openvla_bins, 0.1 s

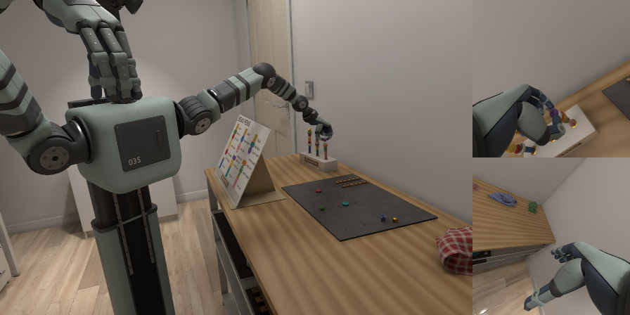R -146 -78 365, 9 95 28, 70 14 -70, 81, tips 13 -10 103, 18 89 104, 3 90 105, -11 90 102. L 389 -72 1352, 16 98 10, -89 19 -41, 8, tips 15 -24 90, 15 -51 92, 5 -38 54, -9 -35 49. Base. Camera 482, -9 -95 -28

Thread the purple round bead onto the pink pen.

128 128 128 128 128 128 255 128 128 128 128 128 128 128 128 128 128 128 128 128 128 128 128 128 128 49 127 128 128 127 125 128 128 129 131 128 129 130 128 128 128
